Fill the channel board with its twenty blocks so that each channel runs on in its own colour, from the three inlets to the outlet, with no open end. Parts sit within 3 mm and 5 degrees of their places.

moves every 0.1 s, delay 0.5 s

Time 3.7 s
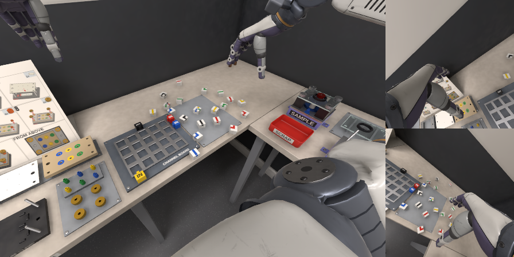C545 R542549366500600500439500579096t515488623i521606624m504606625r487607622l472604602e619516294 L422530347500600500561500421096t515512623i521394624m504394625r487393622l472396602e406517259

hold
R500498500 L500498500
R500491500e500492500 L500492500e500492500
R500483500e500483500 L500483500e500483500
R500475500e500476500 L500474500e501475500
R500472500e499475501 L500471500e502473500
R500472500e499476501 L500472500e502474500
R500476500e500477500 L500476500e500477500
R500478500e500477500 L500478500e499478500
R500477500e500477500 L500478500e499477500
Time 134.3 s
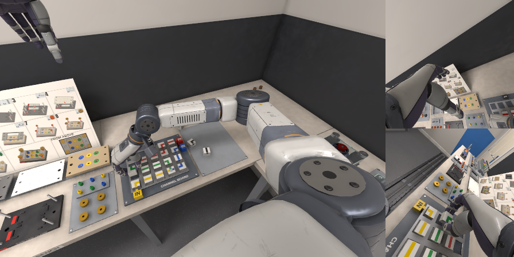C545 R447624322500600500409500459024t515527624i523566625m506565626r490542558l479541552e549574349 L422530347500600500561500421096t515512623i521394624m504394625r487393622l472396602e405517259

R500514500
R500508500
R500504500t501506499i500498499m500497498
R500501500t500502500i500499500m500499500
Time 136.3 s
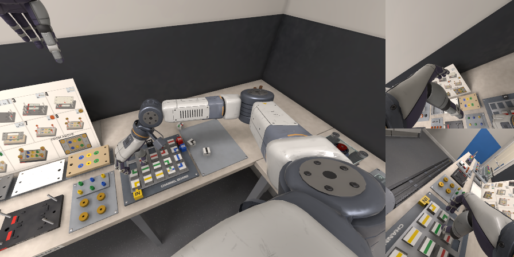C545 R453620324499600500416500446039t515520624i524573625m506573625r490541561l478539555e552573349 L422530347500600500561500421096t515512623i521394624m504394625r487393622l472396602e406517259

R555500522500474499500r500499501
R555500521500474499500
R556502522500474499500r500499501
R555504522500474499500
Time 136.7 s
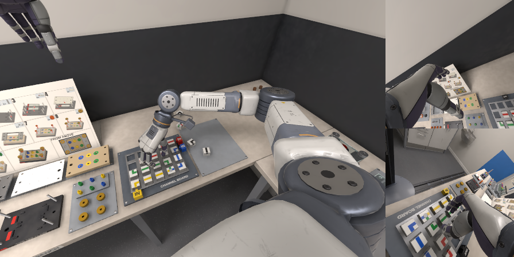C545 R473619332499600501438500421038t515520624i524573625m506574625r490541564l479539559e565571348 L422530347500600500561500421096t515512623i521394624m504394625r487393622l472396602e405517259

R552508521500474499500
R546512518500474499500
R536515514500478499500
R525515510500482499500
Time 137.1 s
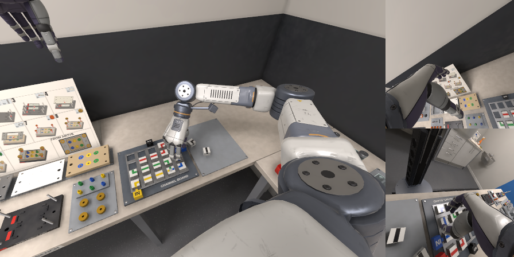C545 R494619341499600500468500405038t515520624i524573625m506574625r490541565l478539559e575567345 L422530347500600500561500421096t515512623i521394624m504394625r487393622l472396602e405517259

R514510506
R506505502501495499500
R501501500501499499500
hold
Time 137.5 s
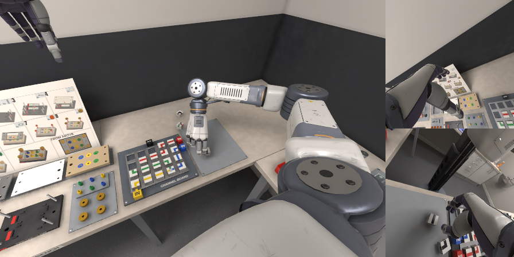C545 R513622348499600500502500400038t515520624i524573625m506574625r490540566l478539559e582565343 L422530347500600500561500421096t515512623i521394624m504394625r487393622l472396602e405517259

hold
R499507500t500502500m500498500e498499501
R499514500t500506499i500498500m500497499r500500498l501500498
R499516500t500504500i500496500m500495500r500500501l501500500
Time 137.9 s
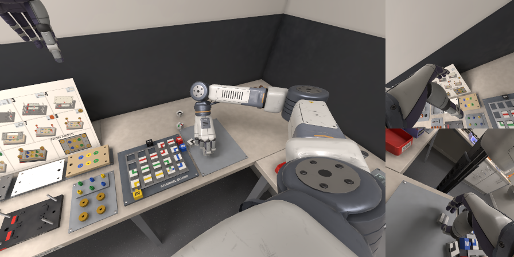C545 R518625350499600500514500401038t515520624i524573625m506574625r490540566l478539559e583566342 L422530347500600500561500421096t515512623i521394624m504394625r487393622l472396602e405517259

R500513500t500504500m500495500r500500501
R500507500i500496500m500496500l500500501
Rt500503500i500496500m500495500
Rt500503500i500496500m500495500
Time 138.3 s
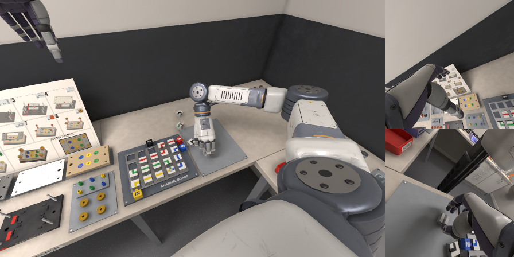C545 R518627350500600500514500401037t515521624i524573625m506573625r490540566l478539559e582566342 L422530347500600500561500421096t515512623i521394624m504394625r487393622l472396602e405517259

Rt500498500i500496500m500501500
Rt499500500i500501500m500499499
Rt500505499i500499500m500497499r500500499l500500499
Rt501509499m500495499r500500497l501500497
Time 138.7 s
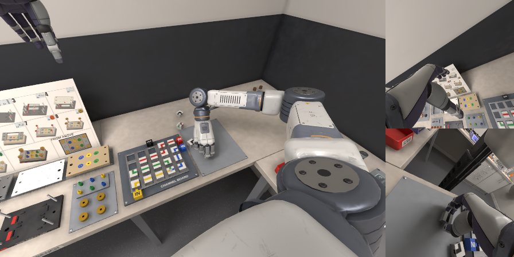C545 R518631350500600500514500401027t515526624i524568625m506567625r490540566l479539559e582567342 L422530347500600500561500421096t515512623i521394624m504394625r487393622l472396602e405517259

Ri499497499
Ri499496499m500495499r500500497l501501497
Rr500500497l501500497
Rt500507498l500500498
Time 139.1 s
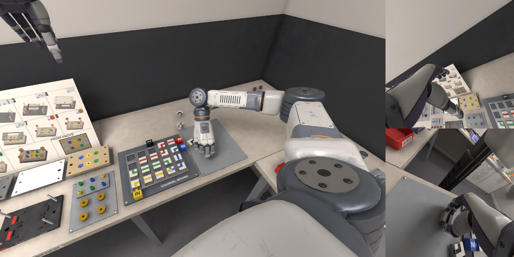C545 R518631350500600500514500401027t515524624i524566625m506566625r490540566l479539559e582567342 L422530347500600500561500421096t515512623i521394624m504394625r487393622l472396602e405517259

Rr500500497l500500498
hold
hold
R500486500i500497499r500501498l500501499
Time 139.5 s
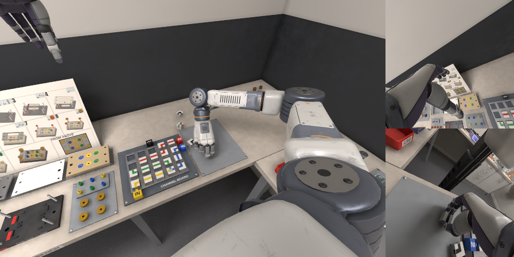C545 R518631350500600500514500401024t516526625i523566625m507565626r490540563l479539556e582567342 L422530347500600500561500421096t515512623i521394624m504394625r487393622l472396602e405517259

R498472500500501500500
R487465499500509500500
R473471498500518500500
R455483498500525500500i500498500r500501499l500501499
R444493498500528500500e476504510
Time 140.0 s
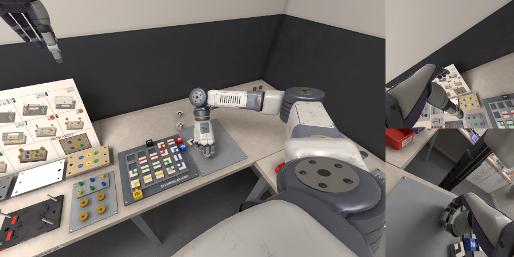C545 R518631350500600500514500401024t516526624i523566625m507565626r490540559l479539554e582567342 L422530347500600500561500421096t515512623i521394624m504394625r487393622l472396602e405517259

R438499498499530500500e472507510
R436500498500531500500e472506509
R437501497500531501500e471507508
R437500497501531501500e471506507
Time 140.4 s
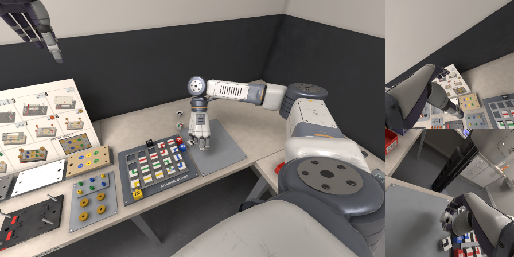C545 R511620350500600501499501400024t516526624i524566625m507565626r490541558l478540553e581565343 L422530347500600500561500421096t515512623i521394624m504394625r487393622l472396602e405517259

R436501498501531501500e470506506
R437502498500531501500e469505505
R441506498500531501500
R447509498501530501500
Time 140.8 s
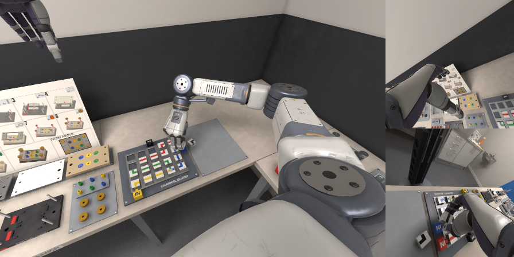C545 R488619349501600500461500408024t516526624i524566625m507565626r490542557l478541552e571567347 L422530347500600500561500421096t515512623i521394624m504394625r487393622l472396602e406517259

R459512498501526501500
R471511499501521501500
R485508500500512501500
R494503500501505501500
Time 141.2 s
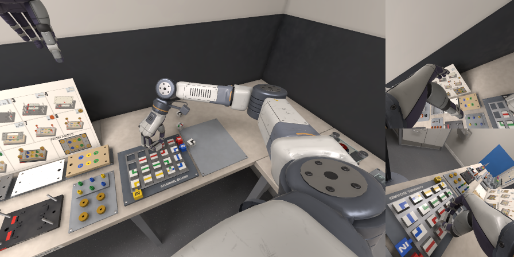C545 R464619348501600499428500431024t516526624i524566625m507565626r490542557l478541552e559569349 L422530347500600500561500421096t515512623i521394624m504394625r487393622l472396602e406517259

hold
hold
hold
hold
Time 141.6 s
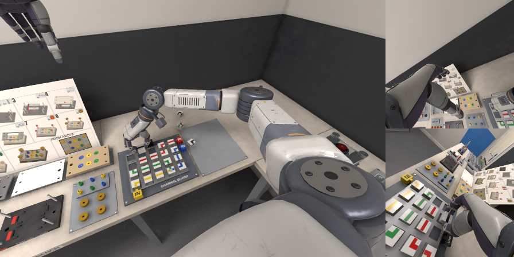C545 R449623347500600500410500457024t516526624i524566625m507565626r490542557l478541552e551571350 L422530347500600500561500421096t515512623i521394624m504394625r487393622l472396602e405517259

R501509500500499500500
R501516500500498500500m499495498
R500518500
R500513500
R500508500
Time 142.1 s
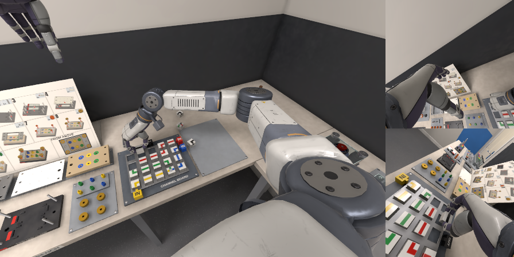C545 R448623347500600500409500459024t516526624i524566625m507565626r490542557l478541552e550572350 L422530347500600500561500421096t515512623i521394624m504394625r487393622l472396602e405517259

Rt500505499m500496498
Rt500502500i500499500m500499500
Rt500499500i500501500m500501500
Rt500497500i500504500m500503500
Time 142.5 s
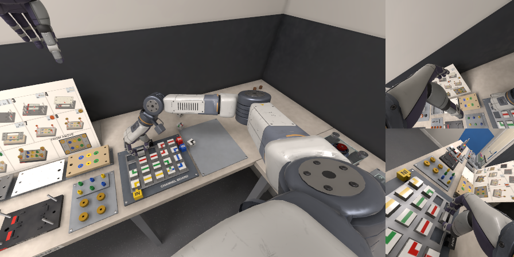C545 R448628347500600500409500458024t516526624i524566625m506565626r490542557l478541552e550574349 L422530347500600500561500421096t515512623i521394624m504394625r487393622l472396602e405517259

Rm500503500
hold
Rt500501500m500503500r500500502l500499502
Rt500501500m500502500r500497503l501498503
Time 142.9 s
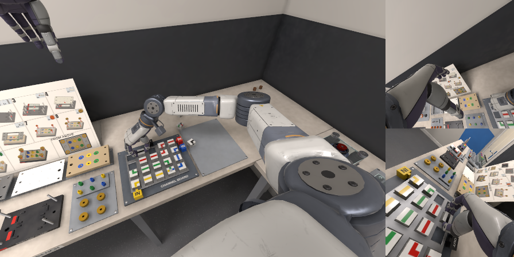C545 R449630347500600500409500457026t516525624i524566626m506565626r490542557l478541552e550575349 L422530347500600500561500421096t515512623i521394624m504394625r487393622l472396602e405517259

R500493500r500499506l501498503
R500482500l501498503e502490503
R504474506500504499500t500496500i500503500m500503500r500500503l501499503e506485504
R512474515499511498500r500500502l500500502e513482504
R523481527499518497500r500500502l500500502
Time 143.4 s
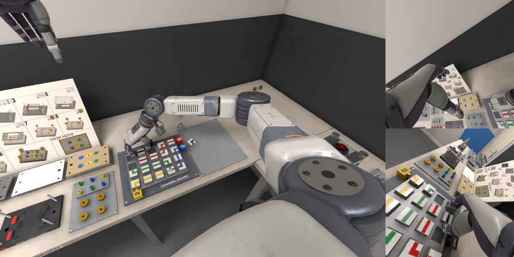C545 R449630347500600500409500458031t515523624i524570626m506569626r490542558l478541552e550575349 L422530347500600500561500421096t515512623i521394624m504394625r487393622l472396602e405517259

R534490539498522496500
R540498547498524496500r500500502l500500502
R542500550497524496500
R542501550497525496500
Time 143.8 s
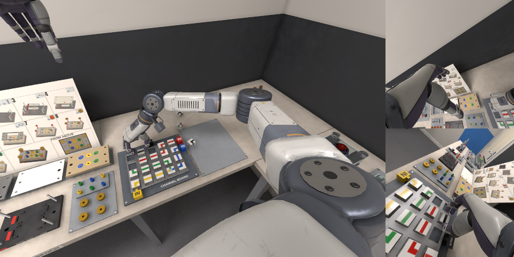C545 R449624347500600501409500459032t515523624i524571626m506571626r490540563l479538557e551572350 L422530347500600500561500421096t515512623i521394624m504394625r487393622l472396602e405517259

R541500549497525496500e524491495
R540504547497525496500e521491495
R537509544497524497500
R531514537497522497500
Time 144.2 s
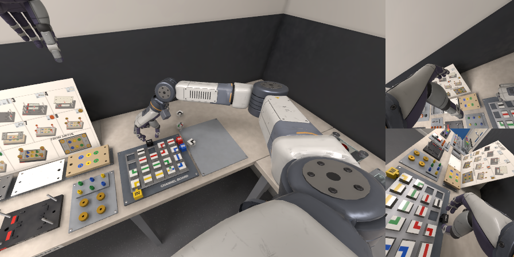C545 R460619360504600498401504484038t515520624i524573626m506573626r490540566l479538559e561567349 L422530347500600500561500421096t515512623i521394624m504394625r487393622l472396602e405517259

R523516527497519498500
R514513517498513499500
hold
hold
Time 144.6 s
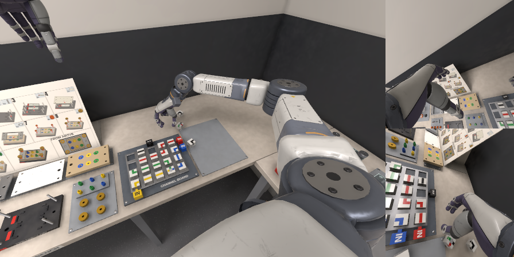C545 R476620379507599491402509517038t515520624i524573626m506573626r490540566l479539559e571564348 L422530347500600500561500421096t515512623i521394624m504394625r487393622l472396602e405517259

hold
R500508498t500501500i500499500m500499500
R500515496t500505499i500497499m500497499r500500498l500501499
R500517496t500505500i500495500m500495500r499500500l500501500
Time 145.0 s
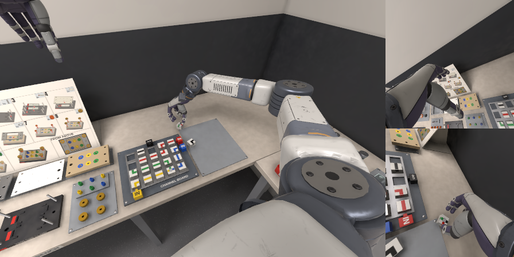C545 R486625390507599485410513541038t515520624i524573626m506573626r490540566l479539560e574564346 L422530347500600500561500421096t515512623i521394624m504394625r487393622l472396602e405517259

R500512498i500495500m500495500
R501507499t500503500i500496500m500495500r500500501
Rt499503500i500495500m500495500
R500501500t499504500i500495500m500495500
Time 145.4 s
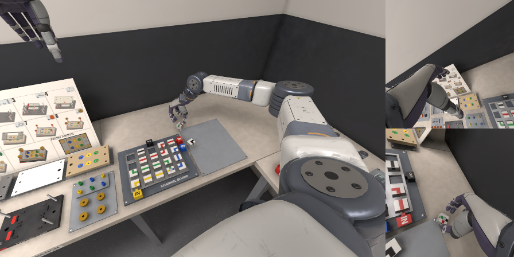C545 R486627391507599485410513542037t515520624i524572626m506573626r490540566l479539559e574565346 L422530347500600500561500421096t515512623i521394624m504394625r487393622l472396602e405517259

Rt499500500i499500500m500499500
Rt501505499i499499499m500498499r500500499l501500499
Rt501508498i499499499m500498498r500500497l501500497
Ri500498499
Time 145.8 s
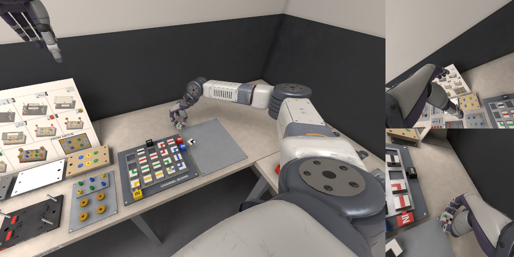C545 R486631390507599485410513542027t516525624i524567625m506567625r490540566l478540559e574567346 L422530347500600500561500421096t515512623i521394624m504394625r487393622l472396602e406517259

R500492500i500496500m500496499r500500497
R500478500r500500497l500500498
R496467495500498501500i500496499r500500497l500500498
R490467486501493501500r500500497l500500498
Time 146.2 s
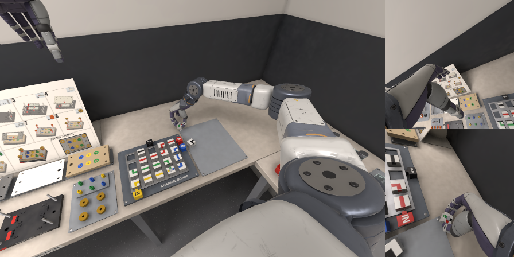C545 R486631390507599485410513542025t515525624i523566625m506565625r490540566l479540559e574567346 L422530347500600500561500421096t515512623i521394624m504394625r487393622l472396602e405517259

R481475474502487501500r500500497l500501498e497490503
R473487464503484501500
R467496457502483502500
R465500455502483502500r500501499l500501499
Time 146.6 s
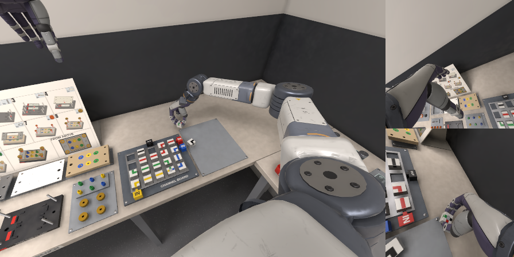C545 R486627390507599485410513542024t515526624i524565626m506565626r490540562l479540556e574566346 L422530347500600500561500421096t515512623i521394624m504394625r487393622l472396602e405517259

R465500455502482502500
R466501455503482502500
R466501455502482503500r499501499
R466500455502483503500e476504505
